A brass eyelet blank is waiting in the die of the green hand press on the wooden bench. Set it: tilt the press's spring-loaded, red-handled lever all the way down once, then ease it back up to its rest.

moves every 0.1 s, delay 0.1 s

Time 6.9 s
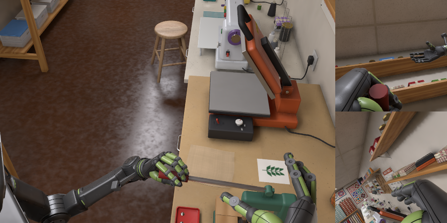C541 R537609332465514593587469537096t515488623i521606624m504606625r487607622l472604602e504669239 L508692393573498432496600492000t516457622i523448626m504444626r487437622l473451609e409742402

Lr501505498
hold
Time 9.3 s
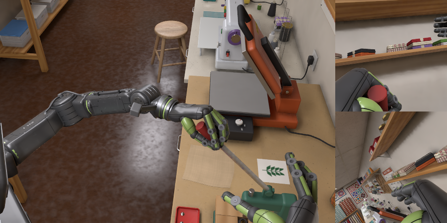C541 R538609333465514593588469537096t515488623i521606624m504606625r487607622l472604602e504669239 L529652389550557435426567501000t515456621i522449626m504445626r488434621l473451609e424673449

Lt503484493r500502500
hold
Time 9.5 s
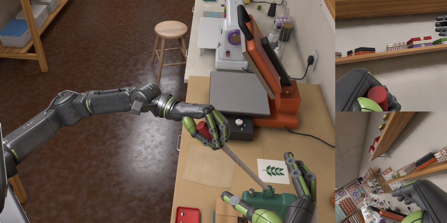C541 R537609333465514593587469537096t515488623i521606624m504606625r487607622l472604602e504669239 L529651389550557435425566501000t515457622i520449626m504445626r488434621l473451609e424672449

hold
Lt503487495i501509497m501503499
L499495506t501496498i500503499m500501499r500501500
L500494506t500501500i499499500m500499500r500499500l500499500
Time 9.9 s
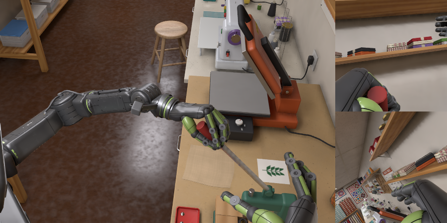C541 R538609333465514593587469537096t515488623i521606624m504606625r487607622l472604602e504669239 L529651389550557435425567501000t515457622i519449626m504446626r488435622l473451609e424672449

L499494506t499503500i499496500m499496500r500496500l500496500
L498494507t499503500i500494501m500494500r500493500l500495500
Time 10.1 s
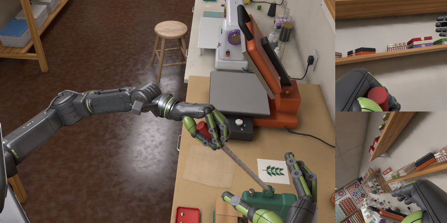C541 R538609333465514593588469537096t515488623i521606624m504606625r487607622l472604602e504669239 L530651389550557435425567501000t515459622i520448626m504446626r488436622l473451609e425672448

L497494507t499517501i500478499m500485500r500489500l500477500
L496494507t499533500i500463496m500474499r500474500l500469500
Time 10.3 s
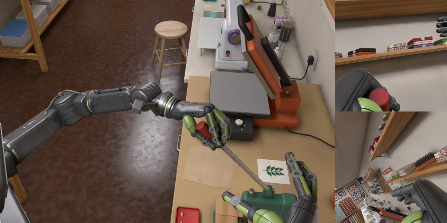C541 R538609333465514593588469537096t515488623i521606624m504606625r487607622l472604602e504669239 L530650390550557435425567501003t516463623i520448626m503442626r488432622l473448609e425672449

L496494506t499543498i500464497m500471500r500476500l499470500
L495494504t500525499i501477498r500482499l500480499
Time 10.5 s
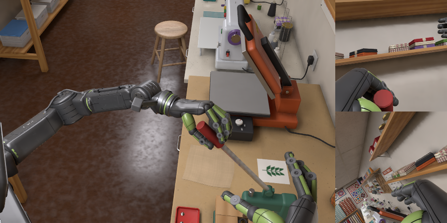C541 R538609333465514593587469537096t515488623i521606624m504606625r487607622l472604602e504669239 L529649391551557435426567500031t515477624i520431626m504430626r488422622l472430610e424672449

L493492506t500506500i501493501r500496499l501491499
L489488511t500494501r500503500l501496499
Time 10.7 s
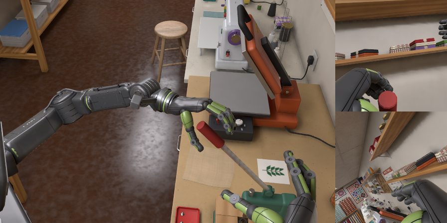C541 R538609334465514593587469537096t515488623i521606624m504606625r487607622l472604602e504669239 L529649393550557435425567500076t515503623i520410624m503413626r488406622l472414610e424671449

R498498501 L485484516l501497499
L480480522l500497499
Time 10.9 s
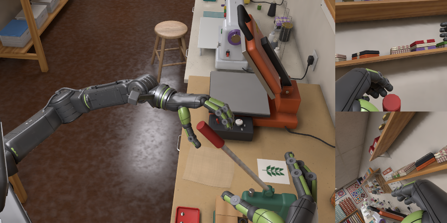C541 R538609333465514593588469537096t515488623i521606624m504606625r487607622l472604602e504669239 L528647394550557435425567501076t515500624i520409625m503410626r487406621l472411609e422671450

R498499501 L477476527
L476474528
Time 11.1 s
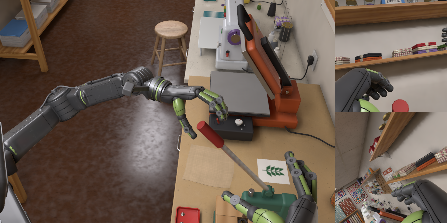C541 R538609333465514593588469537096t515488623i521606624m504606625r487607622l472604602e504669239 L524643398550557435426567501072t515497624i521410625m504410626r488409622l473409609e419670452

L477475527e487491506
L481479522e488491505
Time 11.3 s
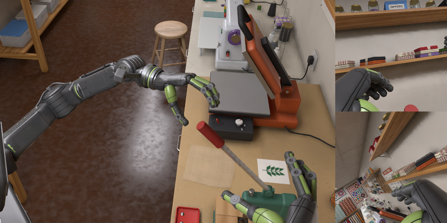C541 R538609333465514593587469537096t515488623i521606624m504606625r487607622l472604602e504669239 L518637406551557435426567501072t515497624i521410625m504410626r488409622l472408608e416669453

L485484516
L491491509
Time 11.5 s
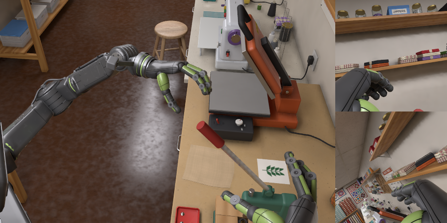C541 R538609333465514593588469537096t515488623i521606624m504606625r487607622l472604602e504669239 L514632411551557435426567501072t515497624i521410625m504410626r488409622l472408608e413667455

hold
hold
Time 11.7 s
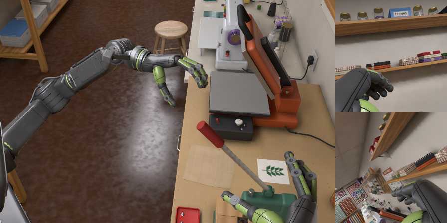C541 R538609333465514593587469537096t515488623i521606624m504606625r487607622l472604602e504669239 L512630413550557435426567501072t515497624i521410625m504410626r488409622l472408608e412666455

L499499500
hold
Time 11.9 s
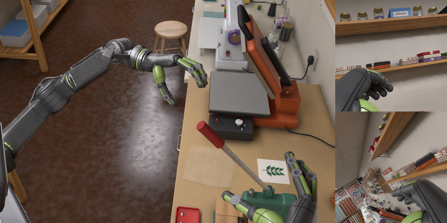C541 R538609333465514593588469537096t515488623i521606624m504606625r487607622l472604602e504669239 L512630413550557435426567501072t515497624i521410625m504410626r488409622l472408608e412666455

hold
hold
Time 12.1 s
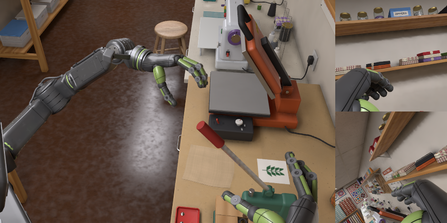C541 R538609333465514593588469537096t515488623i521606624m504606625r487607622l472604602e504669239 L513630413550557435425567501072t515497624i521410625m504410626r488409622l472408608e412666455

hold
hold
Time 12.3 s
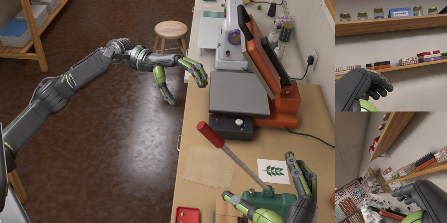C541 R538609333465514593588469537096t515488623i521606624m504606625r487607622l472604602e504669239 L512630413550557435426567501072t515497624i521410625m504410626r488409622l472408608e412666455

hold
hold
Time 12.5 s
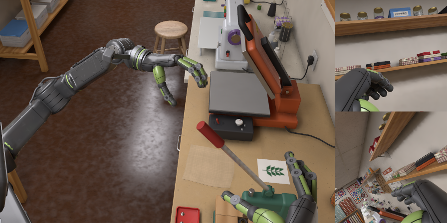C541 R538609333465514593588469537096t515488623i521606624m504606625r487607622l472604602e504669239 L512630413550557435426567501072t515497624i521410625m504410626r488409622l472408608e412666455

hold
hold
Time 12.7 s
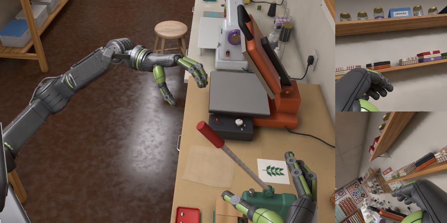C541 R538609333465514593588469537096t515488623i521606624m504606625r487607622l472604602e504669239 L512630413550557435426567501072t515497624i521410625m504410626r488409622l472408608e412666455

done
